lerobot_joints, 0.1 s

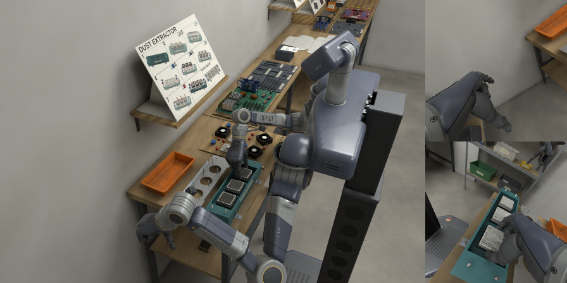R joints 48 43 -78 101 80 -89 -40, 341 -62 43, -24 0 -97, -1 100 0, 37, tips 16 13 124, 15 85 126, 7 45 63, -10 43 56, -22 42 51. L joints 89 54 -54 101 61 -89 -10, 416 467 153, 0 0 -100, -100 0 0, 72, tips 15 12 123, 15 -105 124, 6 -43 75, -10 -40 66, -22 -39 60. Torso joints 551. Base. Camera -69 1030 1064, 36 -72 -59, -90 -45 -1
{"right_j1.pos": 48.2, "right_j2.pos": 43.4, "right_j3.pos": -78.3, "right_j4.pos": 101.5, "right_j5.pos": 80.2, "right_j6.pos": -88.8, "right_j7.pos": -39.8, "right_grip.pos": 38, "right_thumb_x.pos": 15.8, "right_thumb_y.pos": 13.3, "right_thumb_z.pos": 124.5, "right_index_x.pos": 15.2, "right_index_y.pos": 85.1, "right_index_z.pos": 125.5, "right_middle_x.pos": 6.6, "right_middle_y.pos": 45.3, "right_middle_z.pos": 62.6, "right_ring_x.pos": -9.8, "right_ring_y.pos": 42.5, "right_ring_z.pos": 56.1, "right_little_x.pos": -22.0, "right_little_y.pos": 41.7, "right_little_z.pos": 51.1, "left_j1.pos": 89.5, "left_j2.pos": 53.9, "left_j3.pos": -53.8, "left_j4.pos": 101.2, "left_j5.pos": 60.8, "left_j6.pos": -89.3, "left_j7.pos": -10.0, "left_grip.pos": 75, "left_thumb_x.pos": 15.1, "left_thumb_y.pos": 12.3, "left_thumb_z.pos": 123.0, "left_index_x.pos": 15.1, "left_index_y.pos": -105.4, "left_index_z.pos": 123.7, "left_middle_x.pos": 6.3, "left_middle_y.pos": -43.4, "left_middle_z.pos": 74.6, "left_ring_x.pos": -9.8, "left_ring_y.pos": -40.2, "left_ring_z.pos": 66.2, "left_little_x.pos": -21.6, "left_little_y.pos": -38.9, "left_little_z.pos": 59.7, "t1.pos": 551.1, "forward.pos": 0.0, "left.pos": 0.0, "turn_left.pos": 0.0}

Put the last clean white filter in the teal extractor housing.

{"right_j1.pos": 47.9, "right_j2.pos": 43.8, "right_j3.pos": -77.8, "right_j4.pos": 102.0, "right_j5.pos": 80.7, "right_j6.pos": -89.1, "right_j7.pos": -39.2, "right_grip.pos": 40, "right_thumb_x.pos": 15.7, "right_thumb_y.pos": 11.0, "right_thumb_z.pos": 124.5, "right_index_x.pos": 15.2, "right_index_y.pos": 85.1, "right_index_z.pos": 125.5, "right_middle_x.pos": 6.6, "right_middle_y.pos": 44.8, "right_middle_z.pos": 65.1, "right_ring_x.pos": -9.9, "right_ring_y.pos": 41.6, "right_ring_z.pos": 57.4, "right_little_x.pos": -21.8, "right_little_y.pos": 41.7, "right_little_z.pos": 52.1, "left_j1.pos": 89.5, "left_j2.pos": 53.9, "left_j3.pos": -53.8, "left_j4.pos": 101.3, "left_j5.pos": 60.8, "left_j6.pos": -89.3, "left_j7.pos": -10.0, "left_grip.pos": 75, "left_thumb_x.pos": 15.1, "left_thumb_y.pos": 12.0, "left_thumb_z.pos": 123.1, "left_index_x.pos": 15.4, "left_index_y.pos": -105.7, "left_index_z.pos": 124.2, "left_middle_x.pos": 6.2, "left_middle_y.pos": -43.3, "left_middle_z.pos": 74.4, "left_ring_x.pos": -9.9, "left_ring_y.pos": -40.2, "left_ring_z.pos": 66.9, "left_little_x.pos": -21.5, "left_little_y.pos": -39.4, "left_little_z.pos": 59.3, "t1.pos": 551.2, "forward.pos": -0.1, "left.pos": 0.0, "turn_left.pos": 0.0}
